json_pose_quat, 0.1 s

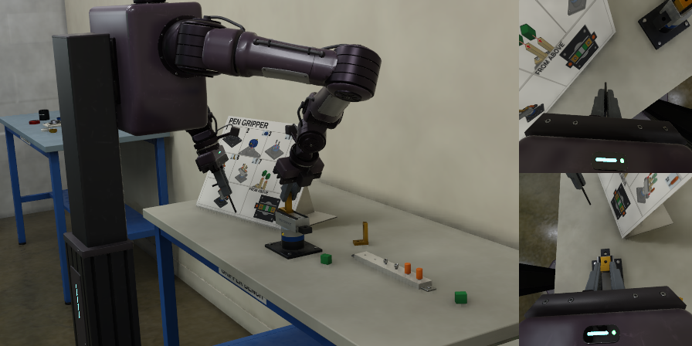R 376 -10 138, 0 58 -82, 100 0 0, 15. L 321 235 110, 25 -23 -94, -65 -76 1, 5. Base. Camera -551 -1636 621, 45 86 -22, 88 -47 -5
{"right": {"position": [0.376, -0.010, 0.138], "rotation": [0.214, -0.674, -0.673, -0.215], "gripper": 0.015}, "left": {"position": [0.321, 0.235, 0.110], "rotation": [0.065, 0.923, -0.342, 0.162], "gripper": 0.005}, "base": [0.000, 0.000, 0.000]}

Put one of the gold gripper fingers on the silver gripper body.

{"right": {"position": [0.376, -0.009, 0.138], "gripper": 0.032}, "left": {"position": [0.320, 0.235, 0.110], "gripper": 0.000}}
